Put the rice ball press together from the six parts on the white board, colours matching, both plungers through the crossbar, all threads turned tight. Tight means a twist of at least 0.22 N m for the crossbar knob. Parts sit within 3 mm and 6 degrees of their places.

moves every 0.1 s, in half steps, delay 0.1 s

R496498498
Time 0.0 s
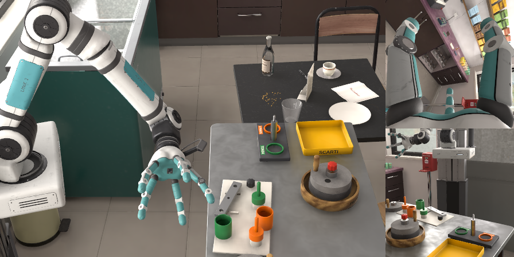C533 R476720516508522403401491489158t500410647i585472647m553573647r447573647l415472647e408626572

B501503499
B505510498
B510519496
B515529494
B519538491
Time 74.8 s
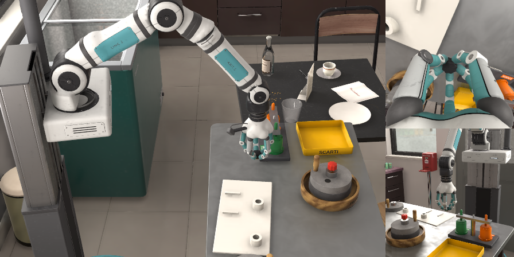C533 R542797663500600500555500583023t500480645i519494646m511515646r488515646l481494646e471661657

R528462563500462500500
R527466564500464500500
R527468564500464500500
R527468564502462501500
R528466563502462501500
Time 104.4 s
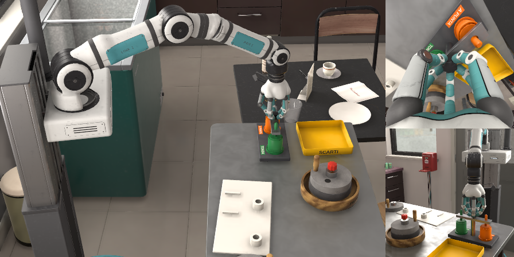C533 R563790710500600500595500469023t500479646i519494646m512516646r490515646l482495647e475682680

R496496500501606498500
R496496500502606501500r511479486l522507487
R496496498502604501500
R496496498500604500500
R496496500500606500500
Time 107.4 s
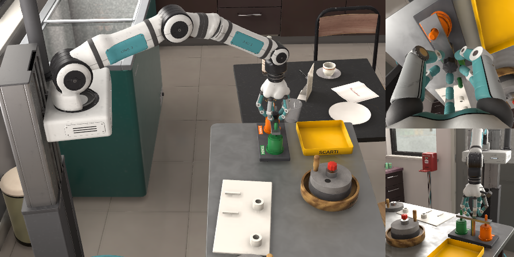C533 R562790711501600500526500404043t500471647i528491646m517524647r483524646l472491646e475682681

R497496496500392500500
R496498498500392500500
R498498499500392500500
R498498499500392500500
R497498496500392500500
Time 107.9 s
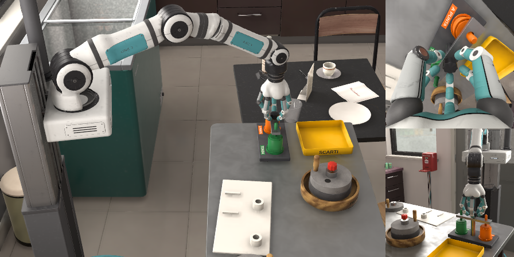C533 R562790711501600500595500469043t500471647i528491646m517524647r483524646l472491646e475682680

R497496496500392500500
R499496497498392499500
R498498499498392499500
R498498499500392500500
R496498498500392500500
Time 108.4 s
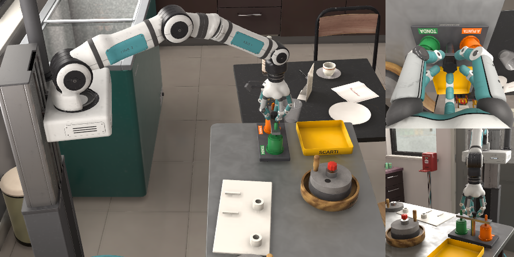C533 R562790711500600500577500563043t500471647i528491646m517524647r483524646l472491646e475682681

R497496496500392500500
R499496497500390500500
R499498497500390500500
R496498498498392499500
R496498498498392499500
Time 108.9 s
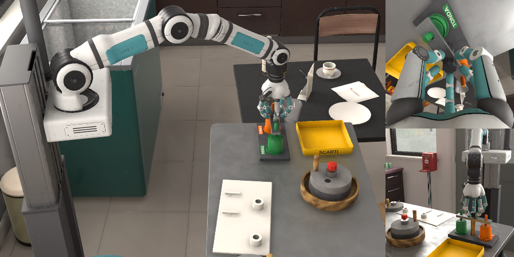C533 R563790710500600500488500599043t500471647i528491646m517524647r483524646l472491646e476683680

R498496499500392500500
R499498497500392500500
R497498496500392500500
R497498496500392500500
R498496499501402498500
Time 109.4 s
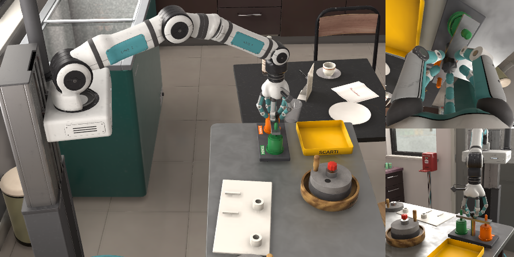C533 R562790710500600500410500544043t500471647i528491646m517524647r483524646l472491646e475682681

R498496499501440498500
hold
R497498496
hold
Rt500503500i499500500m498498500r500499500l502501500
R496498498500502500500t500505500i496501500m497496500r502497500l504502500
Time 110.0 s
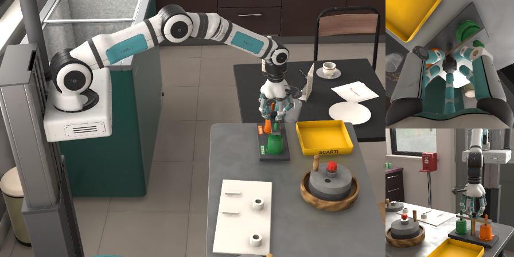C533 R563790710501600500400501510043t500471647i528491646m517524647r483524646l472491646e475682681

R496498498500504500500t500505500m497496500l504502500
R496498498500506500500t500505500i496501500m497496500r502497500l505501500
R497498496500512500500t500505500i496501500m497496500r502497500l505501500
R499498497500522500500t500505500i496501500m497496500r502497500l505501500
R499498497500534500500t500501500i496502501m497495500r503497501l505502500
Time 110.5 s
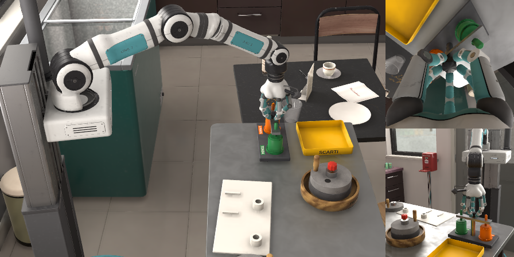C533 R563790710501600500401501517030t500478647i523492646m513518647r486520646l478493647e475682681

R496498498500548500500i496502500m499499499r503497500l505502500
R496498498500556500500t500499499i495502500r503496500l500500499
R496498498500560500500i499500500r503495500l500500499
R497498496502560501500t500505498i495502497m496495497r503496498l507502497
R497498496503560499500t500511495i487505492m491488493r507490493l516505493
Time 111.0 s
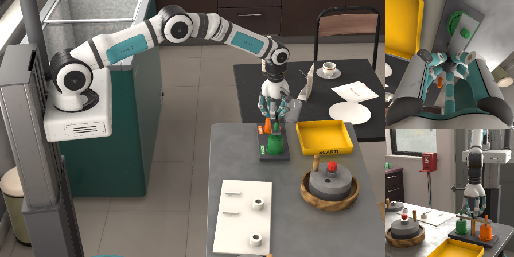C533 R562790711500600499420501560027t500477647i520493647m513517647r488516648l479493647e475682681

R497498496500560500500t500517492i479507487m487482488r512484487l523508487
R496496498500560500500t500517491i478507486m486480486r514481485l524508485
R496496498500560500500r513482486l523508486
R497496496500560500500m487481487l523509486
R497496496500558500500
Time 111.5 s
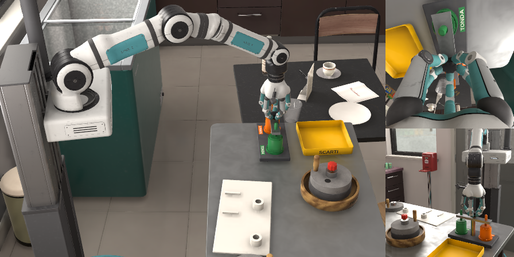C533 R563790711500600500464500593024t500480646i518494646m512516646r489516646l481493646e475682681

R497496496500558500500
R496496498500560500500
R496496498502560501500
R496496498503554499500
R497496496500534500500
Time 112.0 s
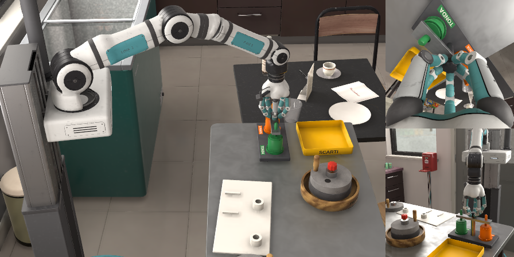C533 R563790710500600500517500599024t500480646i518494646m512516646r489516646l481494646e475682681

hold
hold
R496496498501502498500
R496496498501516498500
R496496498500534500500
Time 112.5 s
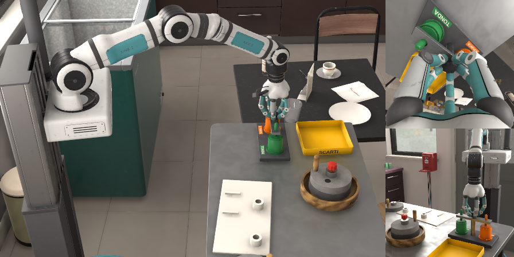C533 R563790710501600500529500596024t500480646i518495646m512516646r489516646l481494646e475682681

R496496498502548501500
R496496498502556501500
R496496498500560500500t500515492i478506487r513481486l522509486
R496496498500560500500
R496496498500560500500
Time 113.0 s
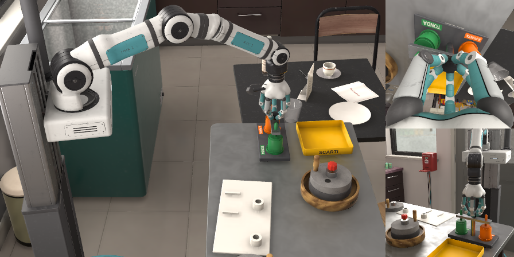C533 R563790710500600500570500572024t500480646i518494646m512516646r489516646l481494646e475682681

R497496496500560500500
R496496498501560498500
R496496498501560498500
R496496498502560501500
R496496498502558501500
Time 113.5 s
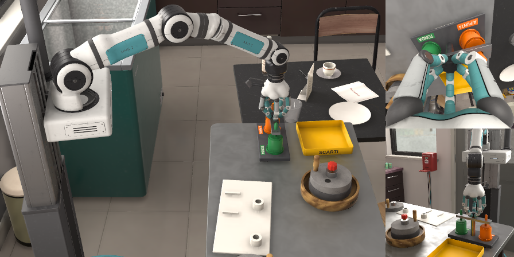C533 R563790710501600500597499524024t500480646i518494646m512516646r489516646l481494646e475682681

R496496498500558500500
R496496498500556500500
R496496498500536500500
hold
hold
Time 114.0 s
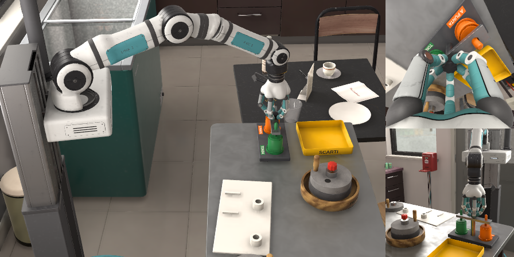C533 R563791710500600500598500482024t500480646i518494646m512516646r489516646l482494646e475682681

hold
R496496498501516498500
R496496498501536498500r512480486l521509487
R496496498500546500500
R497496496502550501500
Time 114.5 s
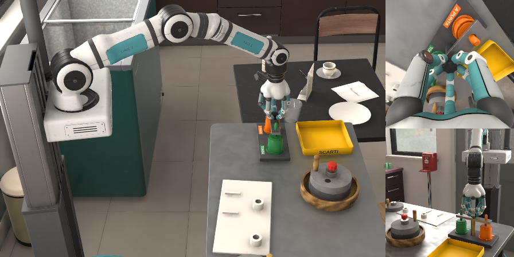C533 R563791710501600500594499465024t500480646i518494646m512516646r489516646l481494646e475682681

R497496496502554501500
R496496498500556500500
R496496498500554500500
R496496498500554500500
R496496498500554500500
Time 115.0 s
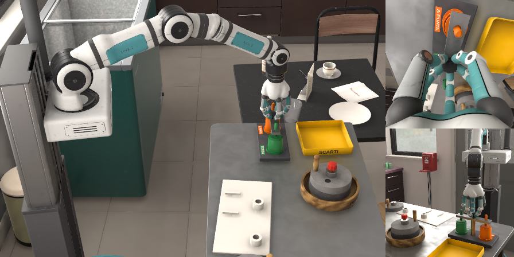C533 R563791710500600500566500425024t500480646i518494646m512516646r490516646l482494646e475682680

R496496498501554498500
R496496498501554498500
R497496496500556500500i478508486r510479485l521507487
R497496496500556500500
R497496496500556500500i479511486m483482486r507477485l522504487
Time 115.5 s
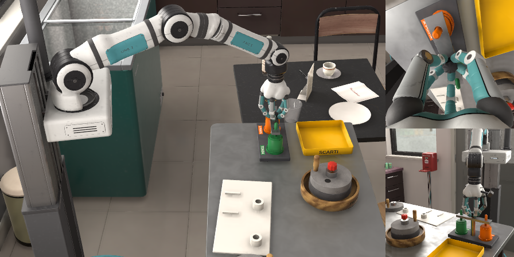C533 R562791711501600500521500402024t500480646i518492646m514515646r492518646l481497646e475682681

R497496496500554500500i479512486m482483487r506477486l522502488
R497496496500550500500
R496496498500534500500i480514486m481485487r505476486l523501488
Ri480515486l523500488
hold
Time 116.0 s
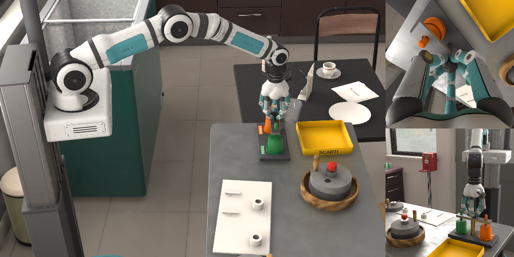C533 R562791711501600500482500402024t500480646i518491646m515514646r493518646l481497646e475682681

R496498498500500500500t501515492i481516486m480486486r504475486l523498487
hold
Rt501515492i481517486r503474486l523498487
hold
Rt501515492i481517485m480486486l524497487
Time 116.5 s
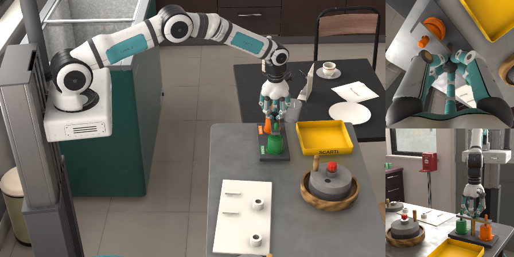C533 R563791710501600500483500401024t500480646i518492646m514514646r492517646l482496646e475682681

R497498496500506500500
R497498496500520500500t501515492i481518485r503474485
R496498498500534500500
R496498498500536500500
R496498498500532500500t501515492i481519485m480486486r502473485l524496487
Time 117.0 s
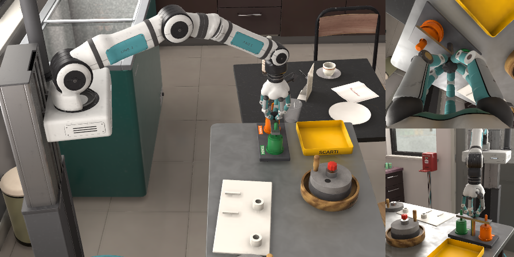C533 R563791710501600500468500405024t500480646i518492646m513515646r491517646l482496646e475682681

R496498498500530500500
R496498498500526500500
R496498498500518500500t501515492i482520485m479487487l524495487
hold
hold
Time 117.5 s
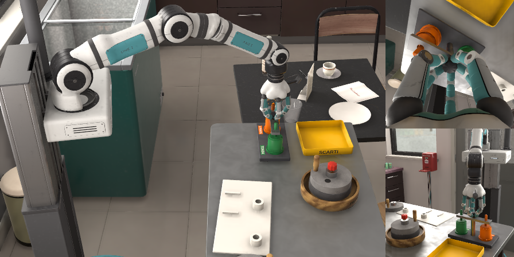C533 R563791710501600500451500413024t500480646i518492646m513514646r491517646l482496646e475682681

Rt501512494i484513489m487488491r505480489l518500491
Rt500504498i495505497m494497497r501493497l507499497
Rt500499500i501500500m499500500r499500500l500499500
Rm499501500r499500500l499499500
Rt500499500m499501500r498500500
Ri501501500l499499500
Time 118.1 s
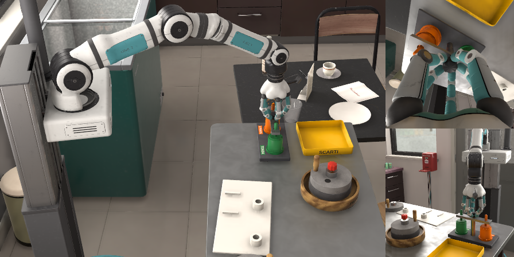C533 R562791711501600500450500413028t500478647i520490647m516515647r492519646l480496647e475682681

Rt500497500i503501500m500503500r497501500l498498500
Rt500493500i508500500m502508500r493504500l492495500
Rt500491500i512500499m504511499r489507500l490495500
R499496497t500494500i508499500m503508500r493506501l492496500
Rr496503501l496498500
Rm500501500
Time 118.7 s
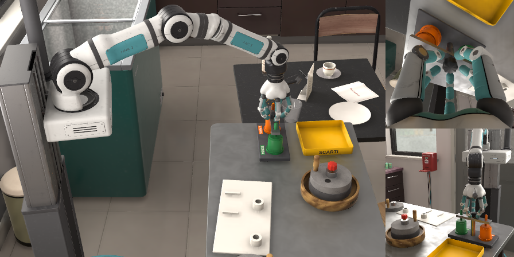C533 R562791711501600500450500413045t500469647i529490646m518524646r483525646l471491647e475682681

hold
hold
R496480498t500497500i503500500m502503500r498502500l497499500
R496460498t500493500i506498500m504506500r496505500l494498500
R491432495t500490500i509497500m506508500r494508500l491497500
R481416492t500489500i511497500m506509500r493509500l489496500
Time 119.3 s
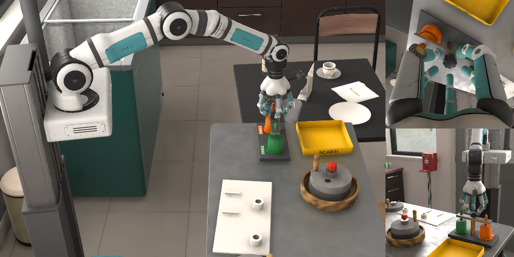C533 R562785710501600500450500413055t500464647i534489647m521529646r479528647l467489647e475679680

R466410486i508498500l492497500
R450420482
R435438477
R430458474
R442474478
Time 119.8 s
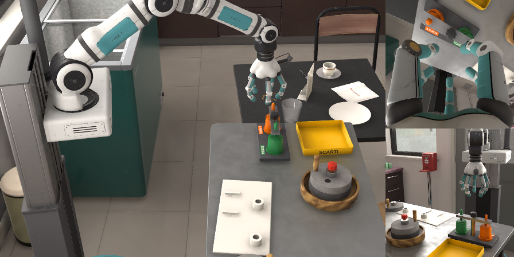C533 R550766706501600500450501413074t500455647i543486647m526536646r474536647l457486647e465658677

R458482484
R480492491
R493496496
hold
hold
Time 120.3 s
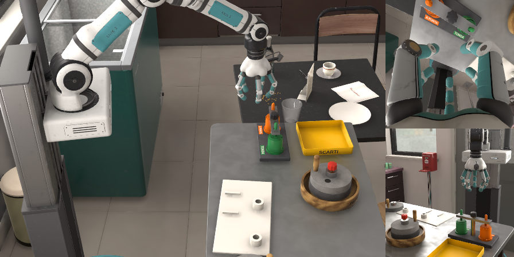C533 R544763704501600500450500413074t500455647i543486647m526536646r473536647l457486647e459649675

hold
hold
hold
hold
hold
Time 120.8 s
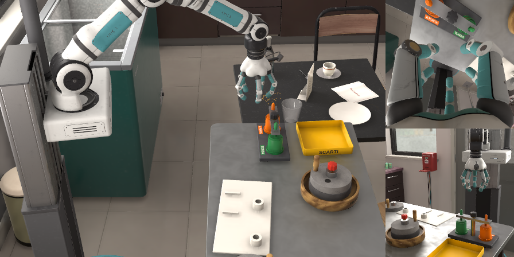C533 R544763704501600500450500413074t500455647i543486647m526536646r473536647l457486647e459649675

hold
hold
hold
hold
hold
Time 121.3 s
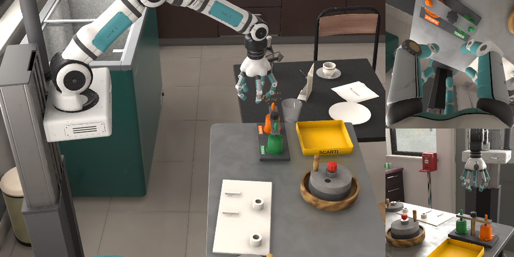C533 R544763704501600500450500413074t500455647i543486647m526536646r473536647l457486647e459649675

done
